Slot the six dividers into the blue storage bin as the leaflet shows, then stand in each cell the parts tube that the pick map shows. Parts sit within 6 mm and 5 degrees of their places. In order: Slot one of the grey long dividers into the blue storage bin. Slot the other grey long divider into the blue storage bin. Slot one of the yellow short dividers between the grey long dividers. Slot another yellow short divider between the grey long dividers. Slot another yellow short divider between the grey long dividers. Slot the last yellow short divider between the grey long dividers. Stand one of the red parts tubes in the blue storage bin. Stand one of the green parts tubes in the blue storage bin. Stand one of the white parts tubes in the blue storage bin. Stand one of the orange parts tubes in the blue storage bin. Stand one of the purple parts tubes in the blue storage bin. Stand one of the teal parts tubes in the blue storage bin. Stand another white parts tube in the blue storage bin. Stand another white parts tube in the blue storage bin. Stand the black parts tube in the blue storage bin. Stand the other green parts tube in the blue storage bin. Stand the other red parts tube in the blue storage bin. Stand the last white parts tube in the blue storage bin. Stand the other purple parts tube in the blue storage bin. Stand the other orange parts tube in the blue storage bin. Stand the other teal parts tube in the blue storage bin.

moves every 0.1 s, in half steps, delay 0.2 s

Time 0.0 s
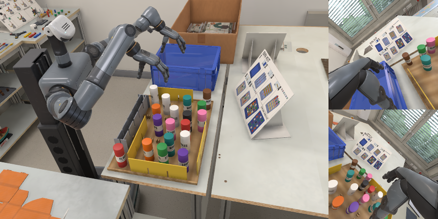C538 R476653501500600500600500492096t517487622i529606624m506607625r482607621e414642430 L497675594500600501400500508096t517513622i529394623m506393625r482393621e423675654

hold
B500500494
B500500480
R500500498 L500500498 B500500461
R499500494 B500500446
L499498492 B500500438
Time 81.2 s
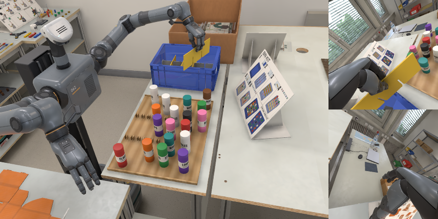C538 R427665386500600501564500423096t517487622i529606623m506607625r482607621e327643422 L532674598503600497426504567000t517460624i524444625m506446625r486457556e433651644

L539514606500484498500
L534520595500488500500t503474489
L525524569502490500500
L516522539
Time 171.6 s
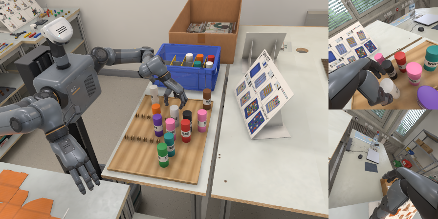C538 R427665386500600501564500423096t517487622i529606623m506607625r482607621e327643422 L495713521487598485403491524055t516489624i527418625m506418624r487460567e457692619

L503504507
hold
hold
hold
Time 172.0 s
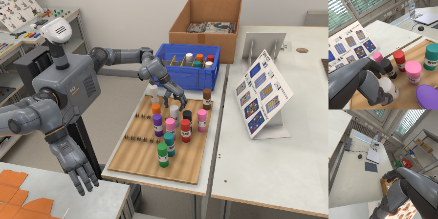C538 R426665385501600501564501423096t517487622i529606623m506607625r482607621e327643422 L495714521487598485403491524055t516489624i527418625m506418624r487460567e457692620

hold
L505502507e502492502
Le501486506
Le501480508
hold
L497498495500500498500
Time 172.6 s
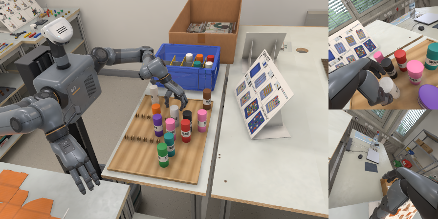C538 R427665387500600501564500423096t517487622i529606623m506607625r482607621e328644422 L496715522486598485403490523055t516489624i527418625m506418624r487460567e457690621

hold
R498500500 L500500498
hold
L502500502e501486504
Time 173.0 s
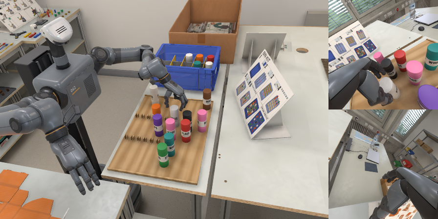C538 R426665386500600501564500423096t517487622i529606623m506607625r482607621e327643422 L495714521487598485403491524055t516489624i527418625m506418624r487460567e457689621

R500500500 Le502460514
L500498500e504438515
Le502430514
L500498502e498432514
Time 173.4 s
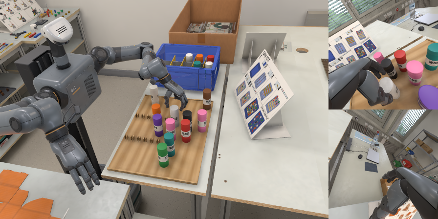C538 R426665386500600501564500423096t517487622i529606623m506607625r482607621e327644422 L495714521487598485403491524055t516489624i527418625m506418624r487460567e458681622

Re500498500 L500498502498500500500e496434510
L502498502e495438505
Le496446501
L500498502500498500500e496462501
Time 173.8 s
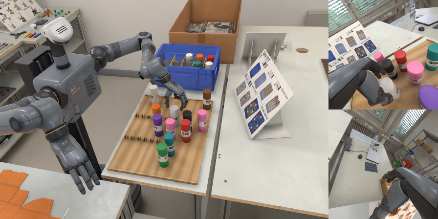C538 R426665386500600501564500423096t517487622i529606623m506607625r482607621e327643422 L495714521487598485403491524055t516489624i527418625m506418624r487460567e457667624

hold
hold
hold
L500500498
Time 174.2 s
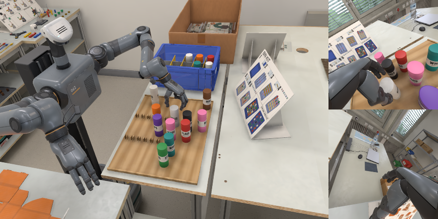C538 R426665386500600501564500423096t517487622i529606623m506607625r482607621e327643422 L495714522487598485403491523055t516489624i527418625m506418624r487460567e457662624

L500502498
L498508498500502500500
L494518499500502502500
L496520499
L498518500
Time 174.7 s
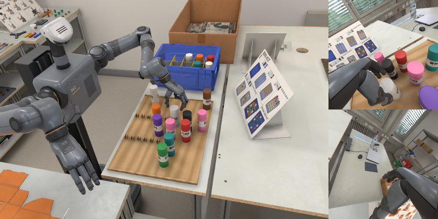C538 R426665386500600501564500423096t517487622i529606623m506607625r482607621e327643422 L495715521487598485403490524055t516489624i527418625m506418624r487460567e457663624

hold
L500504500
hold
L500500500
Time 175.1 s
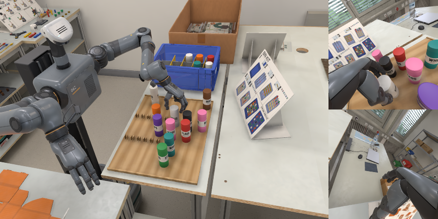C538 R426665386500600501564500423096t517487622i529606623m506607625r482607621e327643422 L495718521486598485403490524055t516489624i527418625m506418624r487460567e457664624

Lt500497500i500503500m500503500
Lt500495500i500505500m500505500
Li500505500m500505500
Lt500496500i500505500m500505500
Lt500496500i500505500m500505500
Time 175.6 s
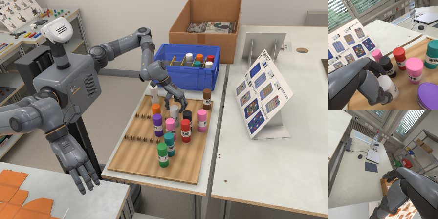C538 R426665386500600501564500423096t517487622i529606623m506607625r482607621e327643422 L495719521486598485403490524047t516485624i526422625m506422624r487460567e457664624

Lt500496500i500505500m500505500
Lt500501500i500505500m500505500
Lt501496500i500501500m500501500
Lt501487498i500503499m500504499r500500498
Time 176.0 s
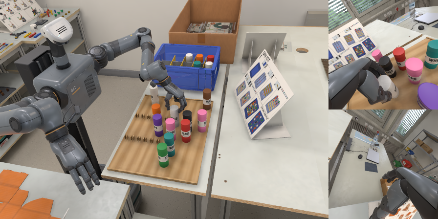C538 R426665386500600501564500423096t517487622i529606623m506607625r482607621e327643422 L495719521486598485403490524041t516484624i526427625m506426625r487460567e457664624

Lt502479496i500506499m500506498r500500497
L500496500t501480496i499509498m500508497r500500497
L500476500t501480496i499512498m500511497r500500497
L500450502r500500497
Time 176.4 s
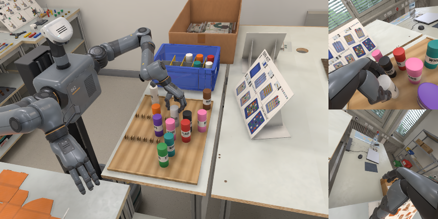C538 R426665386500600501564500423096t517487622i529606623m506607625r482607621e327643422 L495718521486598485403490524038t517481623i526426625m506426625r487460564e457664624

L499420508r500500497
L502402523500496500500t503480496r500500497
L509406554500490502500
L516422584500482502500r500499497e449456548
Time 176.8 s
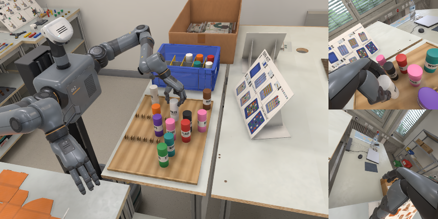C538 R427665386500600501564501423096t517487622i529606623m506607625r482607621e327643422 L495706522486598485403490524037t516481623i526427625m506427625r487460561e456661625

L519436603500476500500
L519446613502474500500
L521454615502472502500r500499499
L521458613500472502500
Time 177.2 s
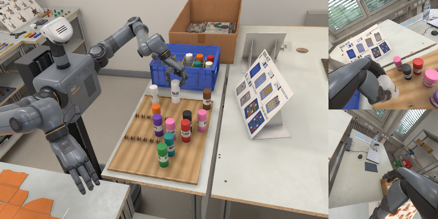C538 R426665386500600501564500423096t517487622i529606623m506607625r482607621e327643422 L500689544489598483401490506037t516481624i526427625m506427625r487459557e442650637

L521462615500472500500
L518464617502472500500
L516468618502472500500
L516472618502470500500
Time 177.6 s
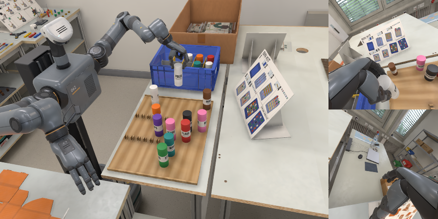C538 R426665386500600501564501423096t517487622i529606623m506607625r482607621e327643422 L505680569492598481402489485037t516481624i526427625m506427625r487458557e427646646

L516476618502470500500
L516480620502472500500
L514490620500474500500e456498511
L513508616500476500500
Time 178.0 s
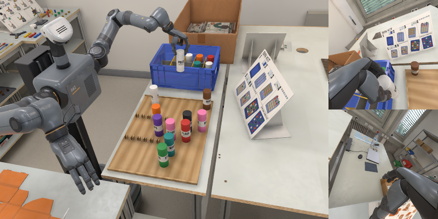C538 R426665386500600501564500423096t517487622i529606623m506607625r482607621e327643422 L509675595496598481407489464037t516481624i526427625m506427625r487458557e414643649

L510546585502484500500
L507580552502492500500
L504580521502496500500
L501564504
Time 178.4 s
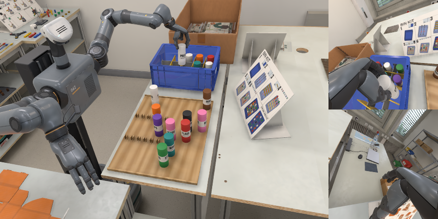C538 R426665386500600501564500423096t517487622i529606623m506607625r482607621e327643422 L511684614498598480413489453037t516481624i526427625m506427625r487458557e407643651

L500538498
L500518498
hold
hold
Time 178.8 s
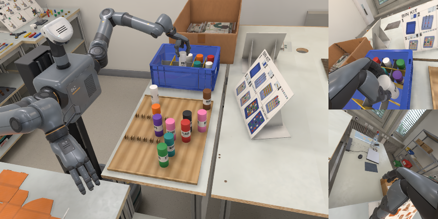C538 R427665386500600501564500423096t517487622i529606623m506607625r482607621e327643422 L511693614498598481413489452037t516481624i526427625m506427625r487458557e406642650

hold
L498520500501500496500
L496544501501500494500
L496564501501500494500
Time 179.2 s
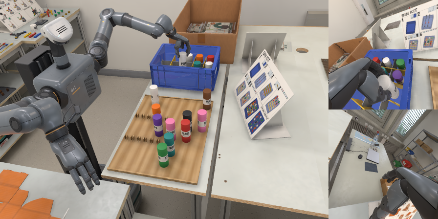C538 R426665386500600501564500423096t517487622i529606623m506607625r482607621e327643422 L511695614499598481413490452037t516481624i526427625m506427625r487458557e406642650

L498574500
L500578500
L500576500
L500562500
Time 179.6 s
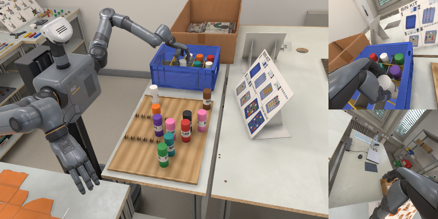C538 R426665386500600501564500423096t517487622i529606623m506607625r482607621e327643422 L511710614501598481412492452037t516481624i526427625m506427625r487458557e407642650

L498546500
L498524500
hold
hold
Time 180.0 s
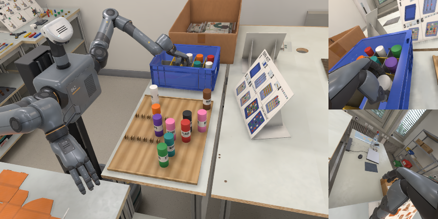C538 R426665386500600501564500423096t517487622i529606623m506607625r482607621e327643422 L510720614502598481412492453037t517481624i526428625m506428625r487458557e409643650

hold
Lt501485497i499508498m500508497
Lt500495499i500503499m500503499
Lt500501500i500499500m500499500
Lt500501500i500498500
Lt500501500i500498500m500498500
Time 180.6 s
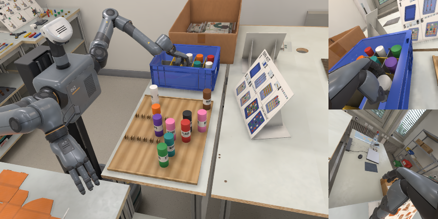C538 R426665386500600501564500423096t517487622i529606623m506607625r482607621e327643422 L510720614502598481412492453039t516482623i526427624m506427624r487458557e409643650

Lt500501500i500498500m500498500
Lt500505500i501494500m500493500r500501502
L500500500t500507500i501493500m500492500r500501505
Lt500504500m500494500r500501505
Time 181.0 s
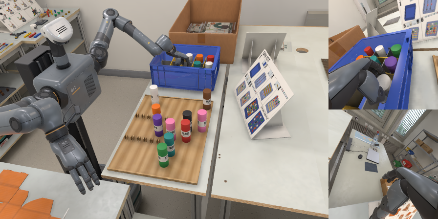C538 R426665386500600501564500423096t517487622i529606623m506607625r482607621e327643422 L510721614501598481412492453043t516484623i526424625m506424625r487458557e409643650

Lm500498500r500501506
L500496500r500501505
L500476500
L498450500r500500502
